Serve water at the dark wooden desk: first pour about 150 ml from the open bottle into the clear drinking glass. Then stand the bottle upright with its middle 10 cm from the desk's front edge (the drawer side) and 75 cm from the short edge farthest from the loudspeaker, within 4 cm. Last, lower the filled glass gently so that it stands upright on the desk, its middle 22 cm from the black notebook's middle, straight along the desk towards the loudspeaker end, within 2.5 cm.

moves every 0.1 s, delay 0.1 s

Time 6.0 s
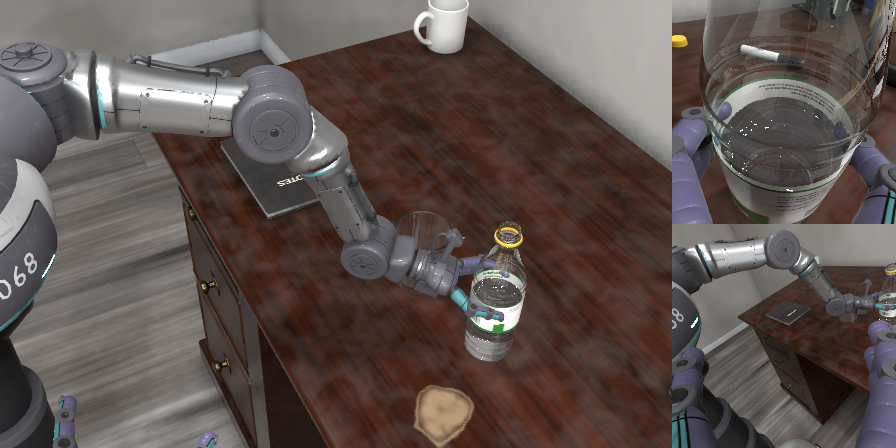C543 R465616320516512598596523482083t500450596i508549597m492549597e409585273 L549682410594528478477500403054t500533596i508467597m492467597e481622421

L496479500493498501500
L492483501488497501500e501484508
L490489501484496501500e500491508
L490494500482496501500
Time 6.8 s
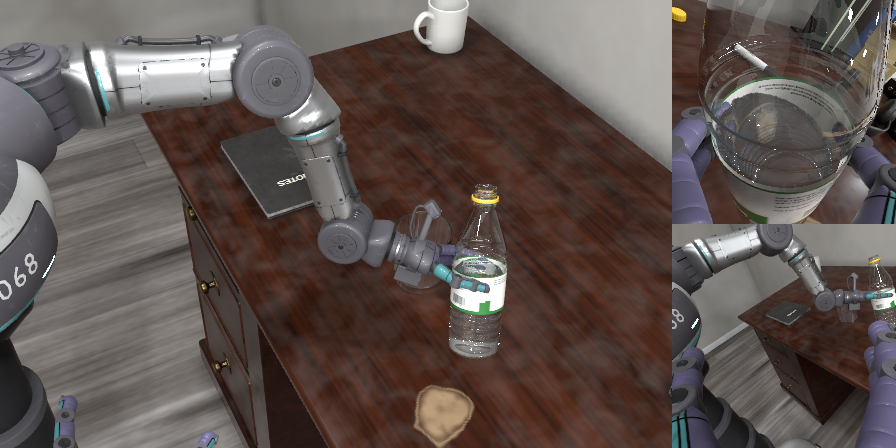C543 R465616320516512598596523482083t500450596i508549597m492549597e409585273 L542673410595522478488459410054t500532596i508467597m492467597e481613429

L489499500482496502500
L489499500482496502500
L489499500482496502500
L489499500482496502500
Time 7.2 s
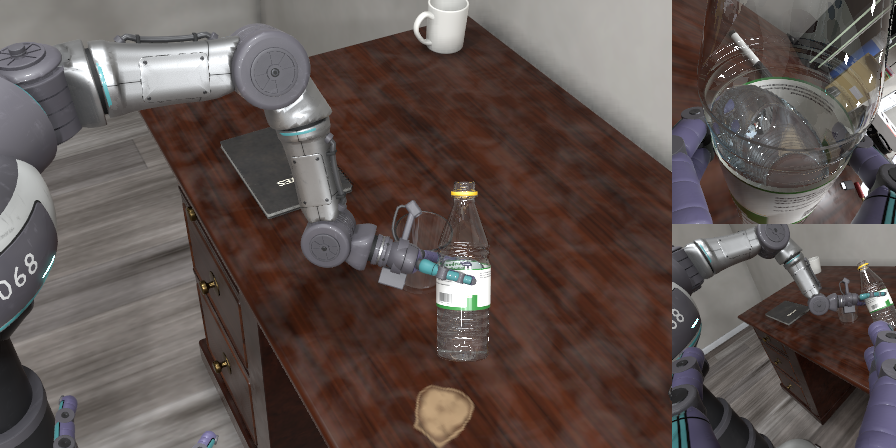C543 R465616320516512598596523482083t500450596i508549597m492549597e409585273 L537673410596518478495435424053t500532596i508467597m492467597e479614433

L489499500482495501500
L490499500483496501500
L492499501486497501500
L494499500489497501500
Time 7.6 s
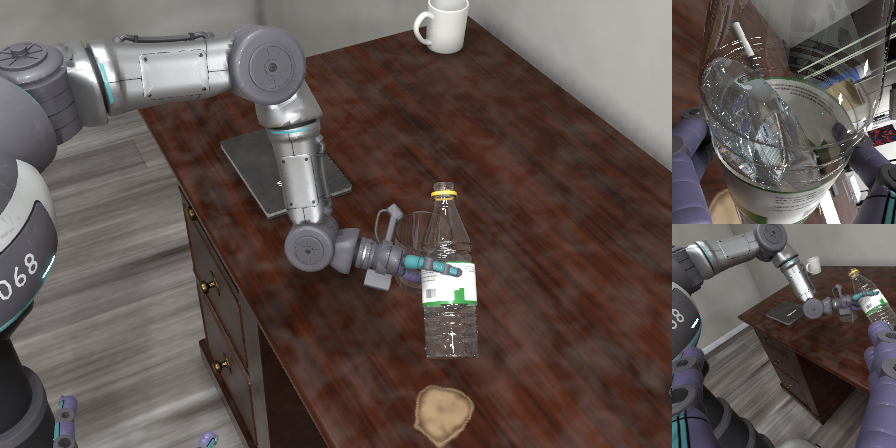C543 R465616320516512598596523482083t500450596i508549597m492549597e409585273 L533673410597515480501418443053t500532596i508467597m492467597e477616437

L496499500493498501500
hold
hold
hold
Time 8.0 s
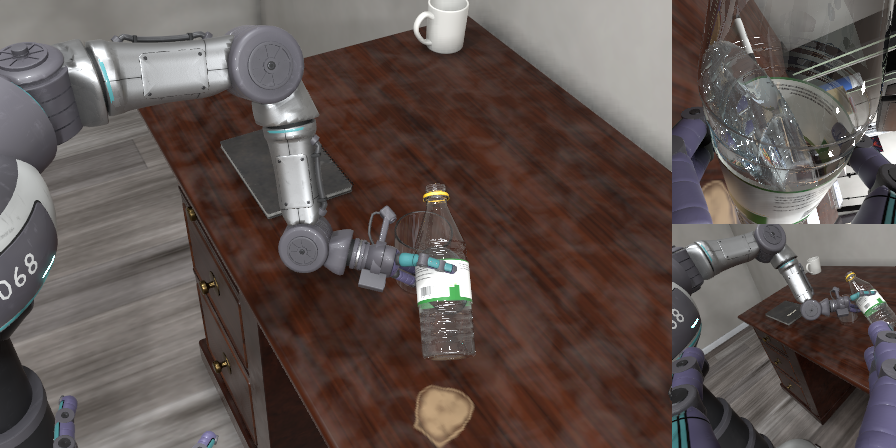C543 R465616320516512598596523482083t500450596i508549597m492549597e409585273 L531673410597514481503413450053t500532596i508467597m492467597e477617438

L499500500493500499500
L499501499487500499500
L500501499486500499500
L500501500485500499500
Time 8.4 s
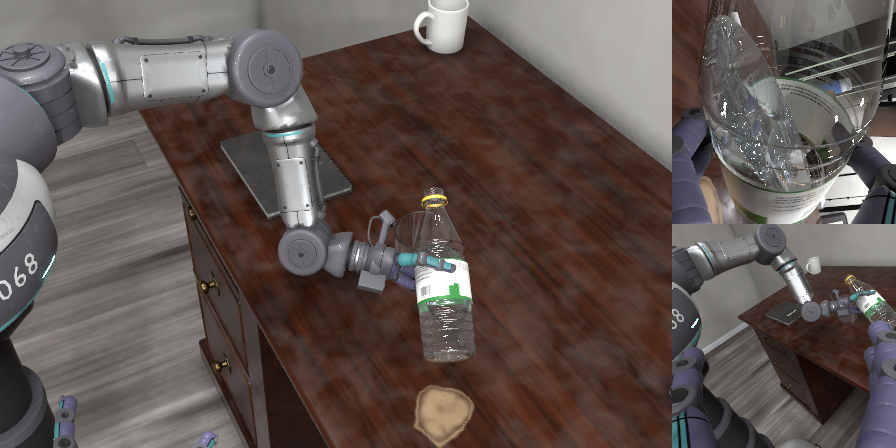C543 R465616320516512598596523482083t500450596i508549597m492549597e409585273 L531673410597511480502408461053t500532596i508467597m492467597e476618439

L499500500485500499500
L499499500485500499500
L500499500485500499500
L500500500486501500500t500468490i500529494m500529494
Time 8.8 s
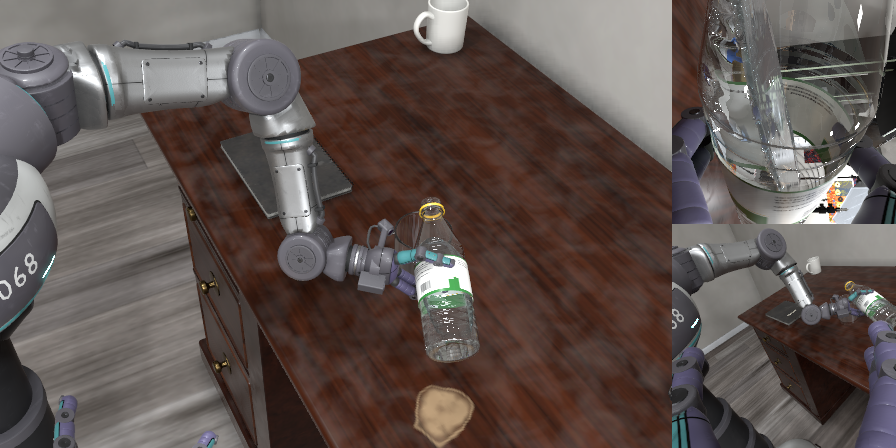C543 R465616320516512598596523482083t500450596i508549597m492549597e409585273 L531674410597504478501401483053t500532596i508467597m492467597e476621439

L500499500490501500500
L499499500493500500500
L499499500495500499500
L500499500497500499500
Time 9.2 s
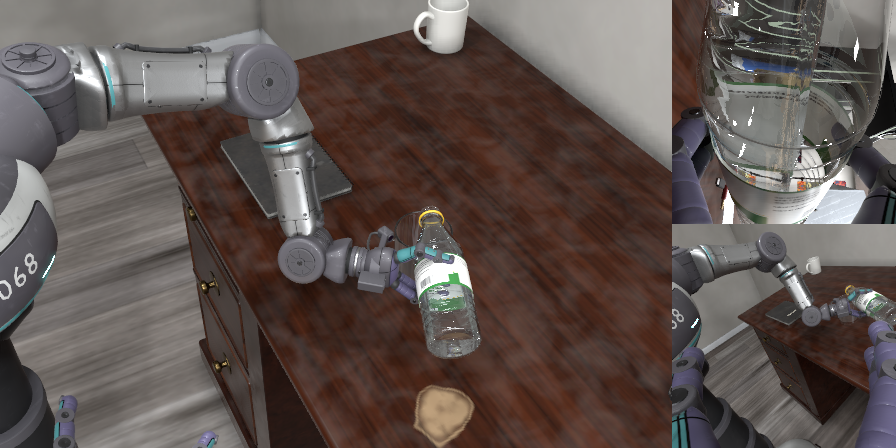C543 R465616320516512598596523482083t500450596i508549597m492549597e409585273 L531674410597501477500400497053t500532596i508467597m492467597e475623440

L500500500498500500500
L499500500498500500500
L499499500498500500500
L500499500498500500500
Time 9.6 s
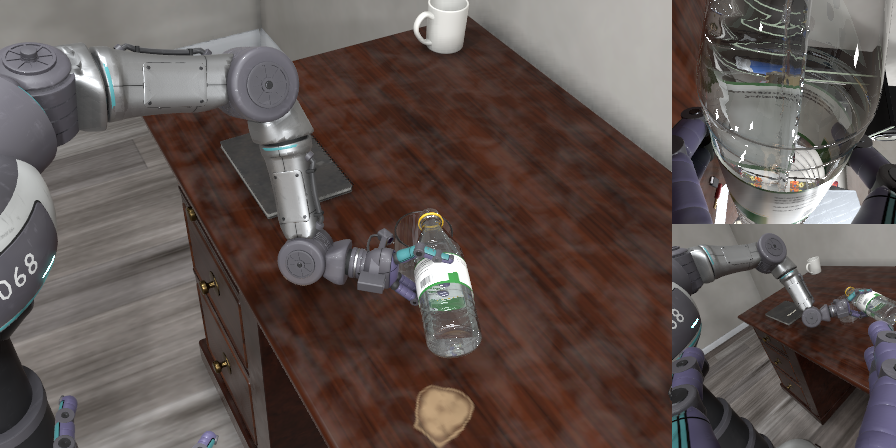C543 R465616320516512598596523482083t500450596i508549597m492549597e409585273 L531674410597499477500400501053t500532596i508467597m492467597e475624440

hold
L500499500498500500500
hold
L499499500498500500500
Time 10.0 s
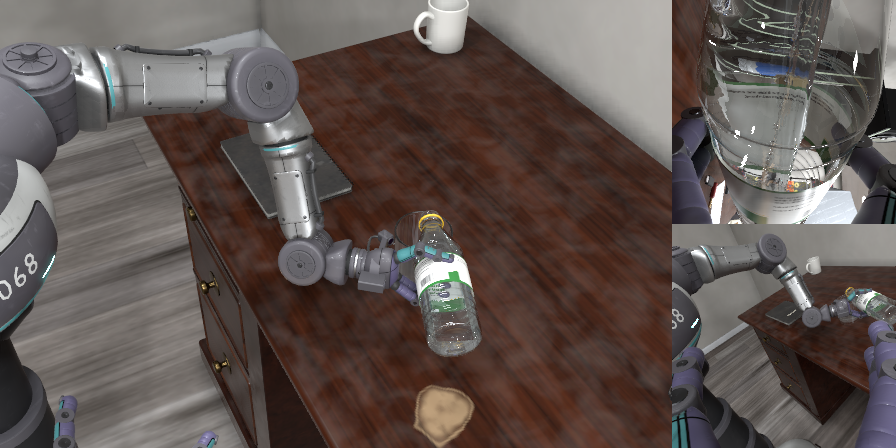C543 R465616320516512598596523482083t500450596i508549597m492549597e409585273 L531674410597499477500400504053t500532596i508467597m492467597e475624440

hold
L500499500498500500500
hold
L500500500498500500500
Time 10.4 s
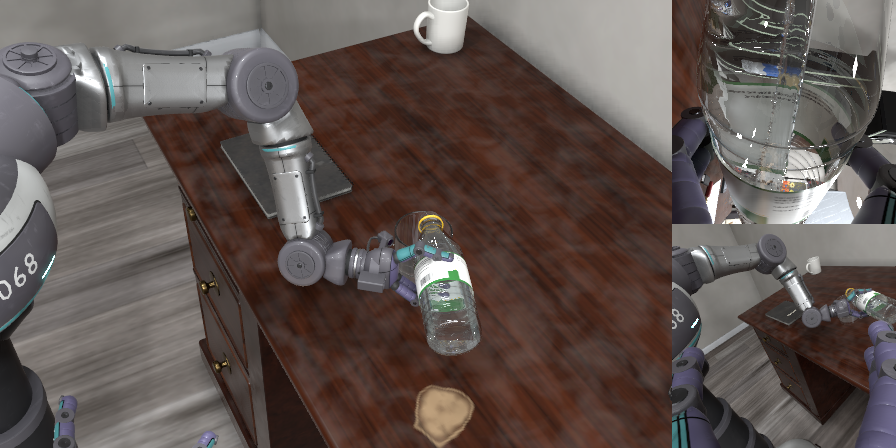C543 R465616320516512598596523482083t500450596i508549597m492549597e409585273 L531674410597498477500400506053t500532596i508467597m492467597e475624440

hold
L499499500499500500500
L499499500498500500500
hold
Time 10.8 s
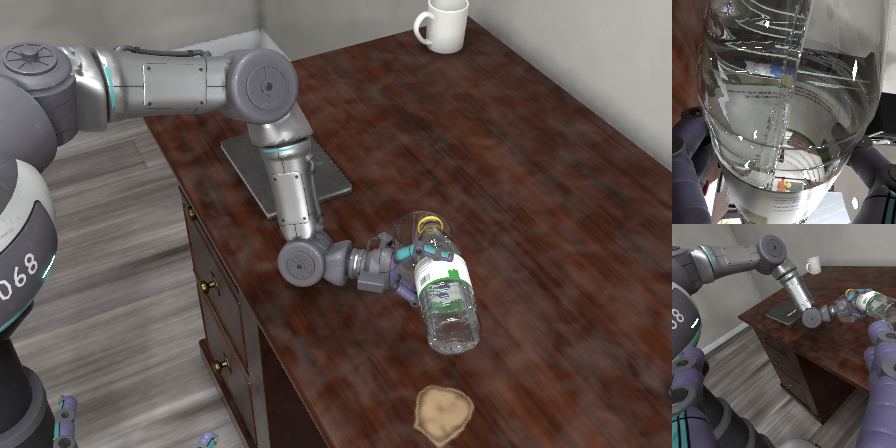C543 R465616320516512598596523482083t500450596i508549597m492549597e409585273 L531674410597498477500400508053t500532596i508467597m492467597e475625440

L500500500498500500500
hold
hold
hold
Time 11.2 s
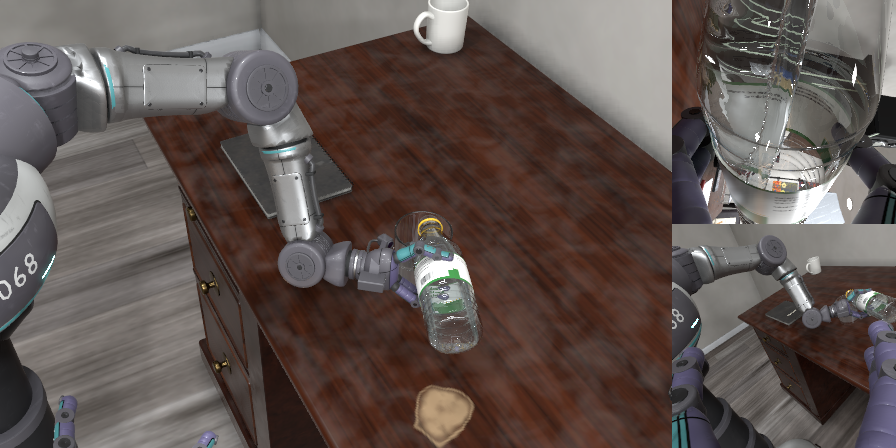C543 R465616320516512598596523482083t500450596i508549597m492549597e409585273 L531674410597497477500401511053t500532596i508467597m492467597e475625440

L500499501
L500499501501499499500
L500499500507499500500
L500498500513500501500
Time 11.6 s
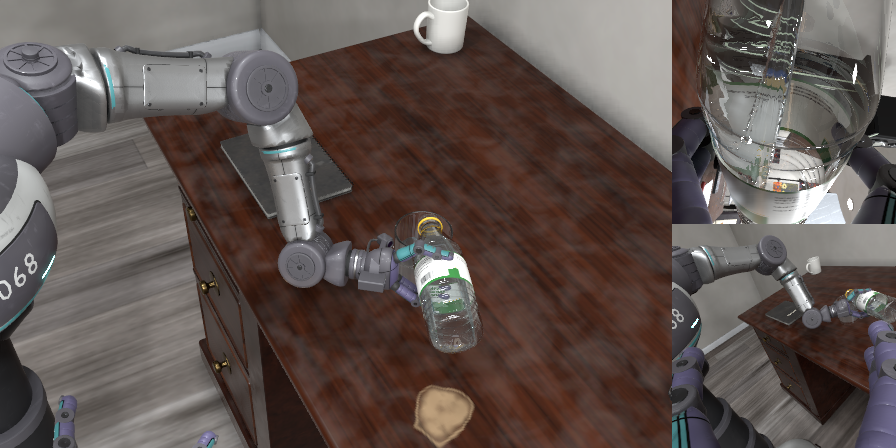C543 R465616320516512598596523482083t500450596i508549597m492549597e409585273 L531674410598497478499400509053t500532596i508467597m492467597e475625440

L499498500517500501500
L499498500518500500500
L499498499518500500500
L499499499519501501500
